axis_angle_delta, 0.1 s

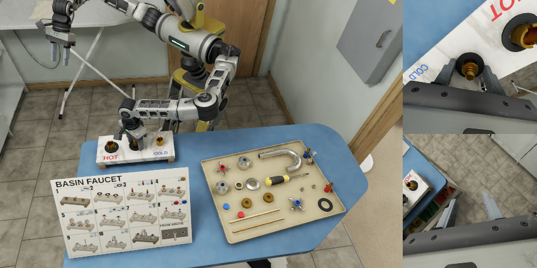R 498 -318 297, 46 12 -88, 24 -97 0, 52. L 488 93 73, 0 0 -100, -2 -100 0, 57. Base. Camera 922 748 1040, -52 -38 -76, -63 77 5

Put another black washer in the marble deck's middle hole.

right position: 0.0 0.0 0.0
left position: 0.0 0.0 0.0; gripper: 6.8
base: 0.0 0.0 0.0
